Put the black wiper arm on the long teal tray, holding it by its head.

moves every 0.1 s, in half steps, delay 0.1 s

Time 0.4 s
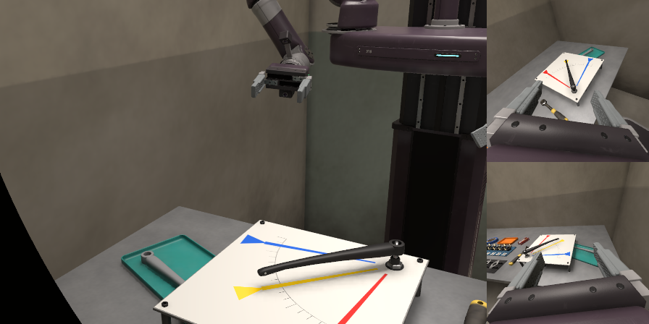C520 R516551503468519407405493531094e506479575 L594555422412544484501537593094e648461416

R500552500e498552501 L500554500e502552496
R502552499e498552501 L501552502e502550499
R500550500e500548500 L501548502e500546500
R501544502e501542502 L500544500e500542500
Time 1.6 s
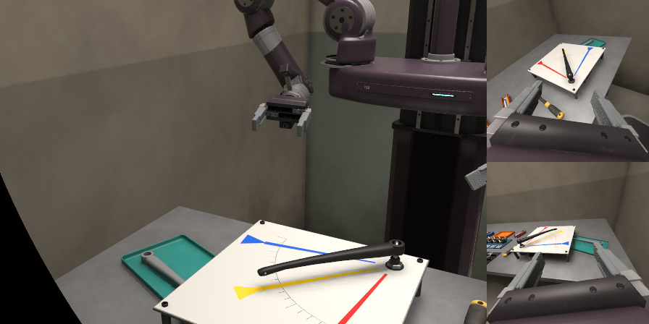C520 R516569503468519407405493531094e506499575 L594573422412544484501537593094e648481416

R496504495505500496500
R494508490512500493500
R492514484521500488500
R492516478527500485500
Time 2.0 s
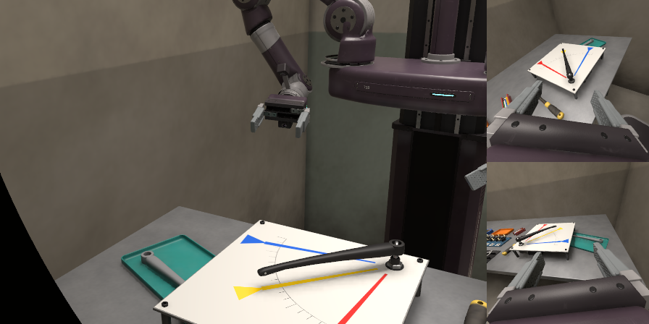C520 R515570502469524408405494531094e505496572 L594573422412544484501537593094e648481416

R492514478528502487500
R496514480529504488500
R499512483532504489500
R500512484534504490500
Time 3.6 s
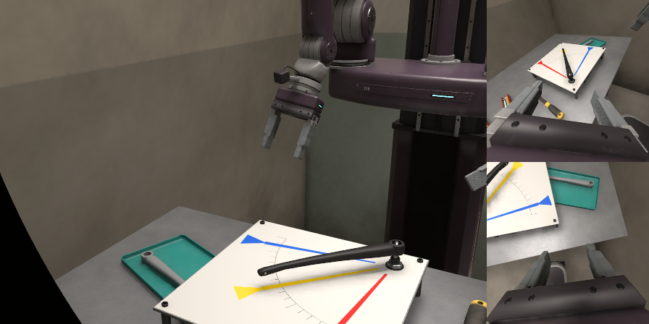C520 R517578485465589471417485554069e537458502 L594573422412544484501537593094e648481417

R551506421500530497500
R554506418495528497495
R553504417490526498500
R550502416489526499496
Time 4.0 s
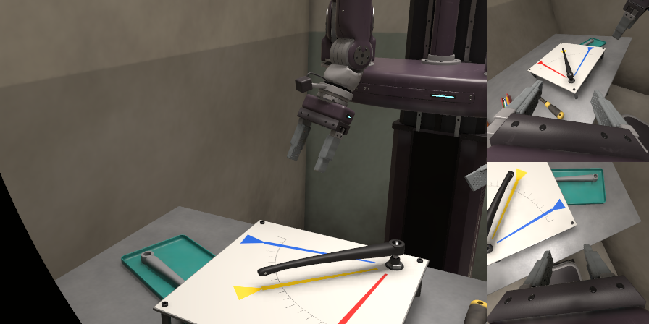C520 R529579466461590481433486573060e552459490 L594573422412544484501537593094e648481417

R549502415489526499500
R547500416489526499495
R546500415490526501500
R544500416492526499500
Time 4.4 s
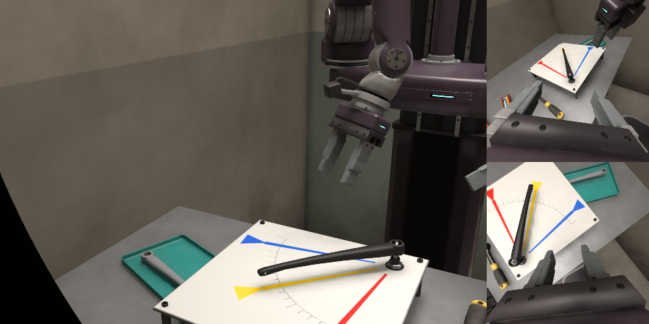C520 R539579450458589482446492584051e563463482 L594573422412544484501537593094e648481417

R546500415493526495500
R547500416497526490500
R550500419498524486500
R551500426499520483500
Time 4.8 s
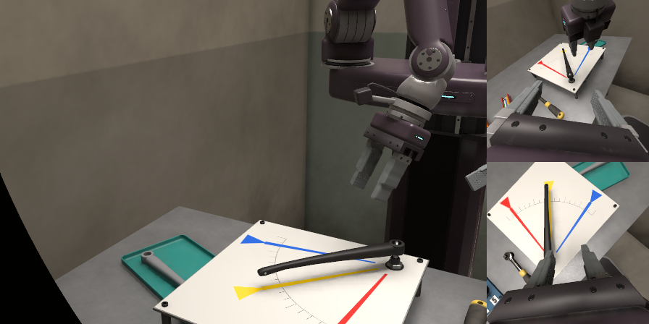C520 R551579429458590488466497594051e569469476 L594573422412544484501537593094e648481417

R545502439500514482500
R535502455500510484500
R519500476499504490500
R505500493
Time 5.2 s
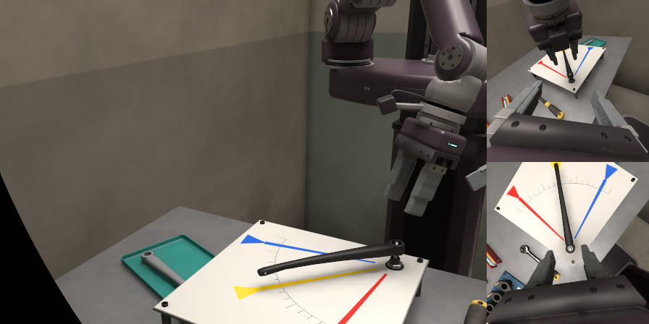C520 R560579417467594492475499597051e572477471 L594573422412544484501537593094e648481417

hold
hold
hold
hold
hold
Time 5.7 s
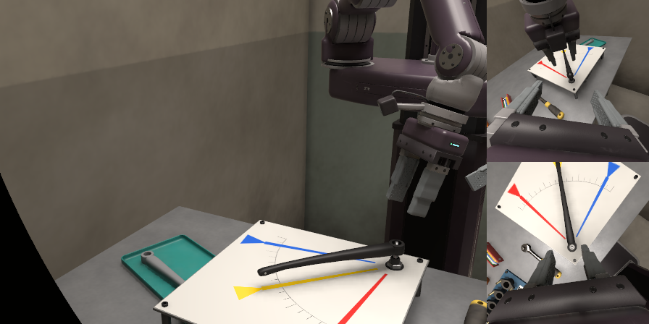C520 R560579416468595492475500597051e571478471 L594573422412544484501537593094e648481417

R498502504
hold
R497502503
hold
hold
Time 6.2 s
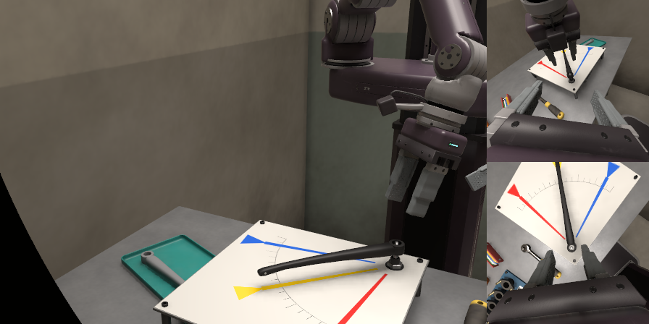C520 R560579416468595492475500597051e571477471 L594573422412544484501537593094e648481416

R494530505
R490560506
R487572506
R490564506
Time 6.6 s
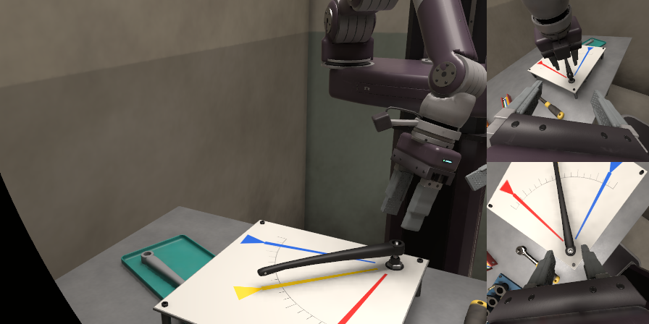C520 R558587417468595492475499597051e571481469 L594573422412544484501537593094e648481417

R494552505
R498540504
R500528503
R500520500
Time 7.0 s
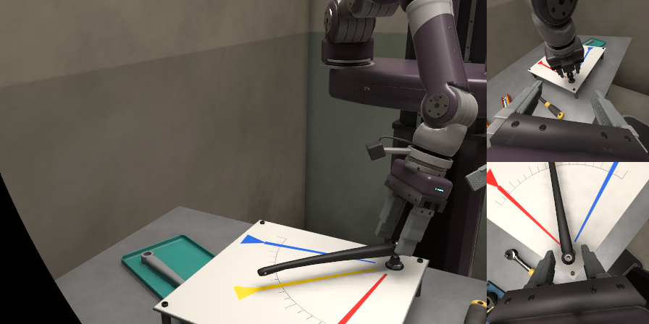C520 R557596417468595492475499597051e570489466 L594573422412544484501537593094e648481417

R500512500
hold
hold
R500500503500500500460
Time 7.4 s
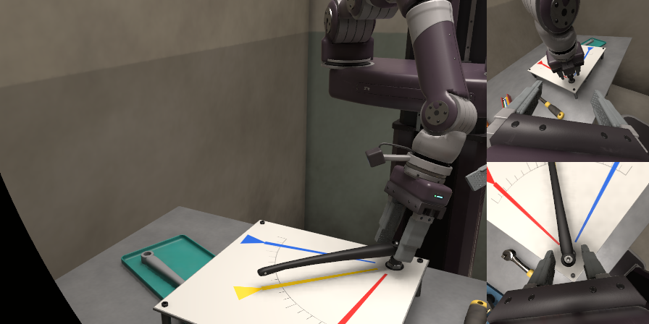C520 R557599417468595492475500597051e570492465 L594573422412544484501537593094e648481416

R500500503500500500460
R500500503500500500461
hold
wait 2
R500490503
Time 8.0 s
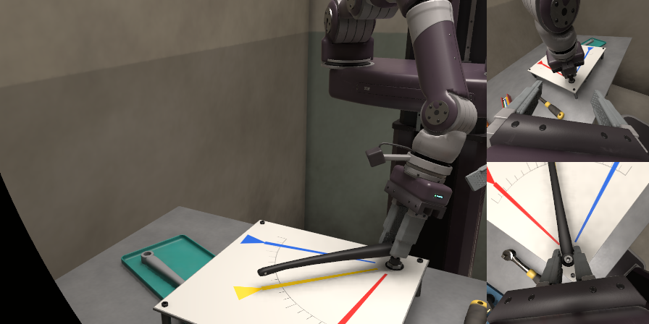C520 R557599417468595492475499597025e570491465 L594573422412544484501537593094e648481417

R500480503
R500468503
R495466504500498500500
R478464511499490498500
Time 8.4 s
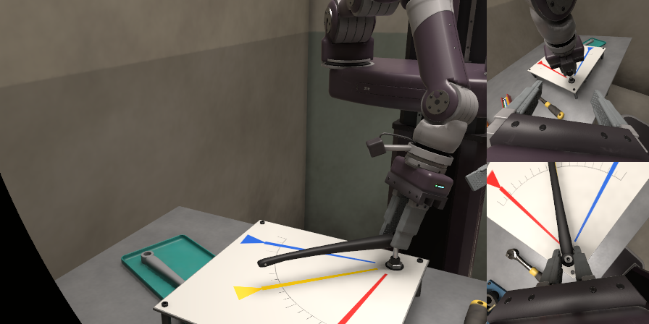C520 R557594418469595492474500597025e570488466 L594573422412544484501537593094e648481416

R458466522500482497500
R433482535500474497500
R414498546500468497500
R405506551500464497500
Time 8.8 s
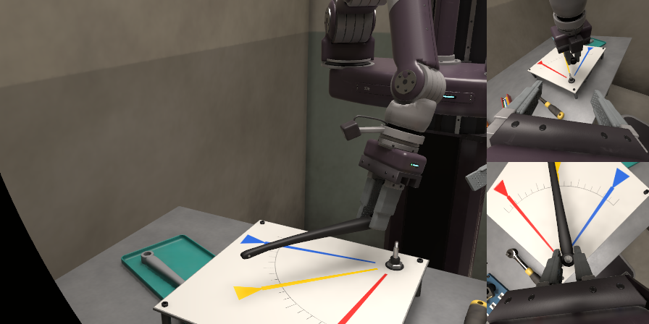C520 R547589423472595487459501591025e564479470 L594573422412544484501537593094e648481416

R403510553500464497500
R405510551502466499500
R405510551500466500500
R406510553500464500500
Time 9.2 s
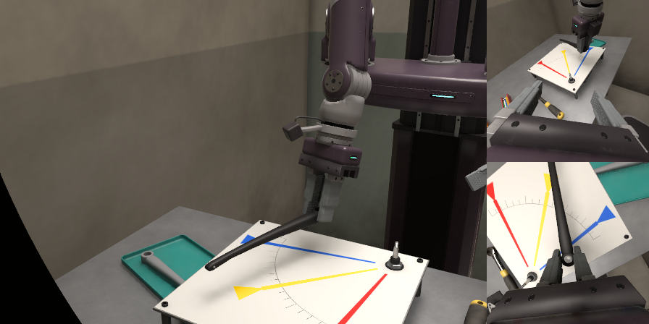C520 R526591433479596481436502577025e547474474 L594573422412544484501537593094e648481416

R406510553500466500500
R403508553498466501500
R406510553498466501500
R405510551498466501500
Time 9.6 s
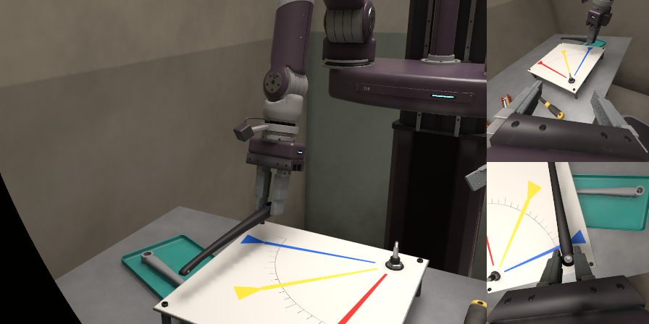C520 R506593444486596475418503557025e529475482 L594573422412544484501537593094e648481416

R403510550498466501500
R403508550498466504500
R403508553498464504500
R405508551498464504500
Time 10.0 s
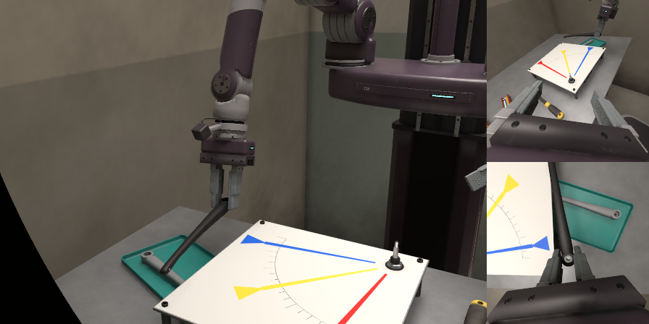C520 R485595455493595471406503534025e512477491 L594573422412544484501537593094e648481417

R404510554498466504500
R409508550498468504500
R415508548498470504500
R431506539498476504500
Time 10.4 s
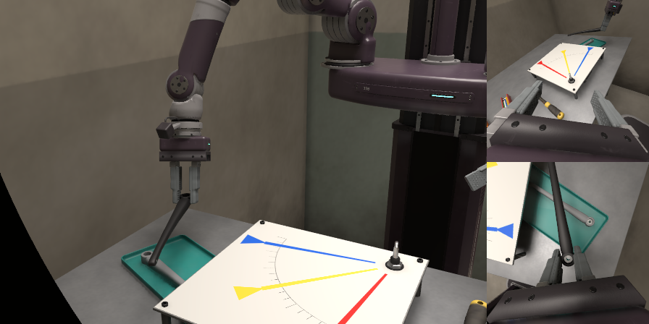C520 R465597466499595469400502509025e499484503 L594573422412544484501537593094e648481417

R452506530498482504500
R474504516498490504500
hold
R500500500
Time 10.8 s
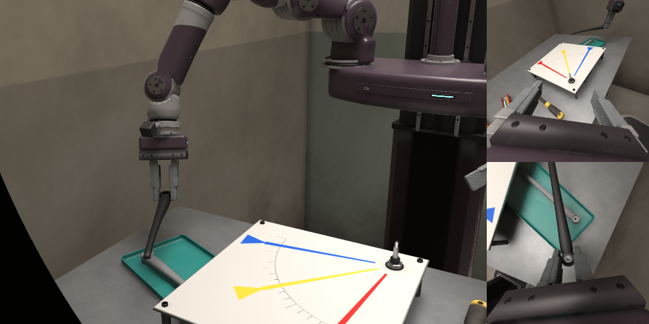C520 R456598471501595467400500497025e493489509 L594573422412544484501537593094e648481417

R500500500500500500500
hold
R501500502
R502504499500498500500
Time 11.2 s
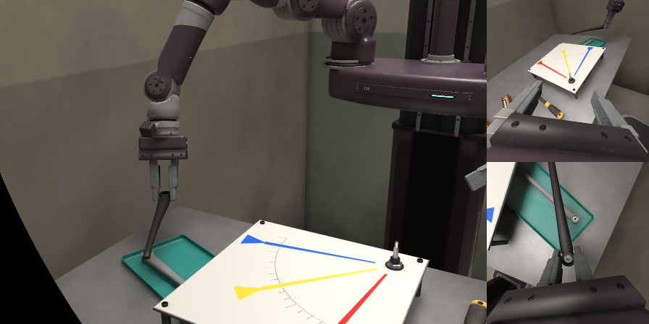C520 R456598471501595468400500497025e493489509 L594573422412544484501537593094e648481416

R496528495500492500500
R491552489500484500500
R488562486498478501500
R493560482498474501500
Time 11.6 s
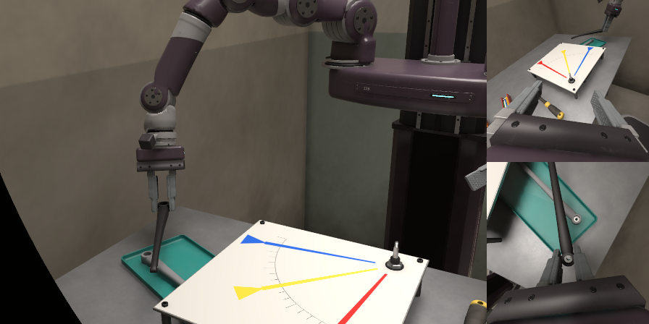C520 R455603469503595468400500491025e492495508 L594573422412544484501537593094e648481417

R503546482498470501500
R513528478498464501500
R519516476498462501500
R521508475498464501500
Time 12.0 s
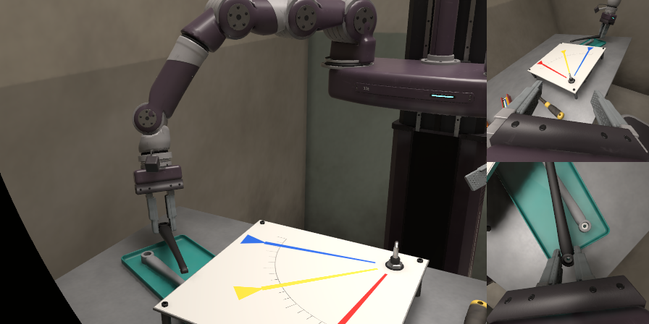C520 R456613465510595469405500469025e491508506 L594573422412544484501537593094e648481417

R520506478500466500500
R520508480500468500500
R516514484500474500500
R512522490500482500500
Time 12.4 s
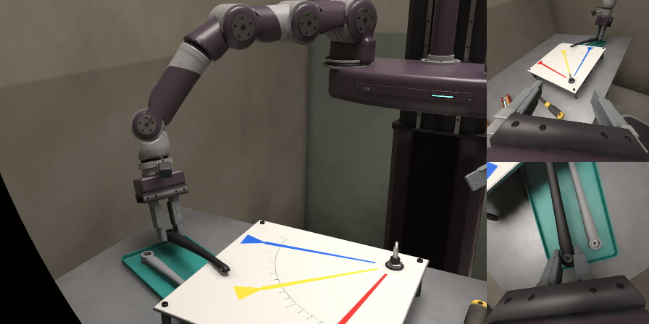C520 R460615460519594473418500443025e493513502 L594573422412544484501537593094e648481416

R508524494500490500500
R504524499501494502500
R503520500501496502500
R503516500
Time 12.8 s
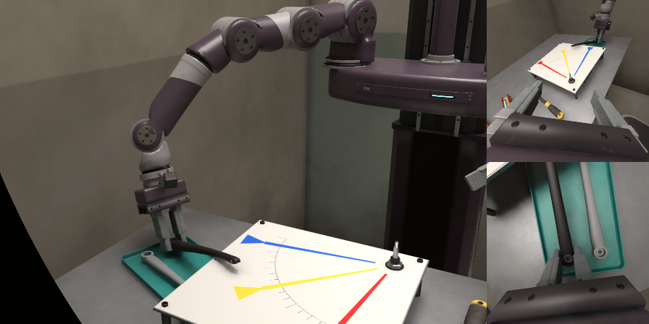C520 R461620458521594474422500437025e493520501 L594573422412544484501537593094e648481417

R501510502
hold
hold
R501508502500498500516
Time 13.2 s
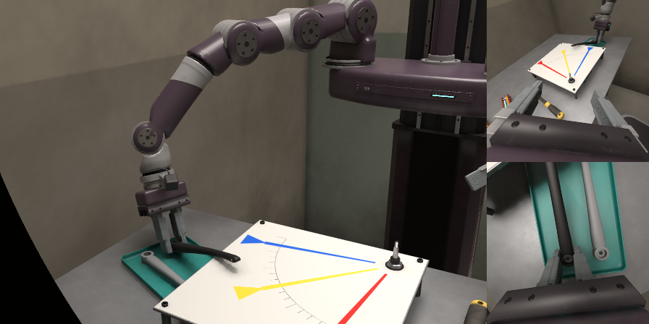C520 R462620458521594474422500437025e494522501 L594573422412544484501537593094e648481416

hold
hold
hold
R500500500
R500480500
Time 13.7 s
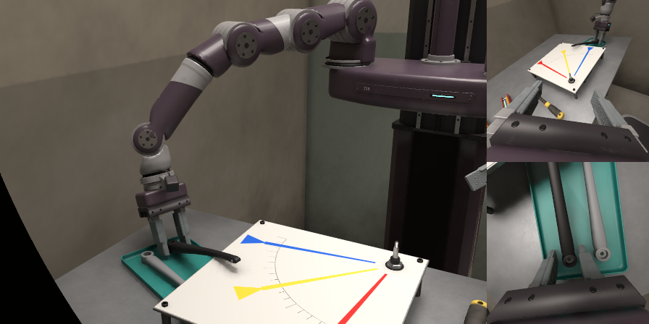C520 R462621458521594475423500436041e494522501 L594573422412544484501537593094e648481417

R498456501500502503519
R494434505501502507500
R491426511502502514531
R486422514501502517500
